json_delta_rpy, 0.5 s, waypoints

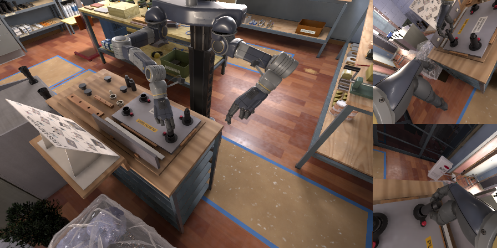R 569 159 988, 0 0 -100, 74 67 0, 22, tips 13 27 124, 25 64 125, 9 66 125, -11 43 56, -22 42 51. L 449 440 1068, 0 0 -100, -79 62 0, 96, tips 15 12 123, 23 -106 124, 6 -106 125, -10 -40 66, -22 -39 60. Base. Camera 1001 509 1605, -57 -34 -75, -48 88 -4

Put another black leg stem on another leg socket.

{"right": {"position": {"x": -0.1, "y": -1.9, "z": -9.4}, "rotation": {"roll": 0.8, "pitch": 0.8, "yaw": 0.0}, "grip": 0.08, "thumb": {"thumb_x": 8.4, "thumb_y": 43.0, "thumb_z": -21.1}, "index": {"index_x": -4.4, "index_y": -19.5, "index_z": -7.5}, "middle": {"middle_x": -3.7, "middle_y": -22.0, "middle_z": -10.5}, "ring": {"ring_x": -0.2, "ring_y": 0.3, "ring_z": -0.4}, "little": {"little_x": 0.4, "little_y": 0.0, "little_z": 0.0}}, "left": {"position": {"x": 0.0, "y": -0.2, "z": -0.1}, "thumb": {"thumb_x": -0.1, "thumb_y": -0.3, "thumb_z": 0.1}, "index": {"index_x": -0.1, "index_y": -0.1, "index_z": 0.0}, "ring": {"ring_x": 0.0, "ring_y": -0.2, "ring_z": 0.2}, "little": {"little_x": 0.9, "little_y": 0.6, "little_z": -0.4}}, "base": {"forward": 0.1, "left": 0.1, "turn_left": 0.0}}
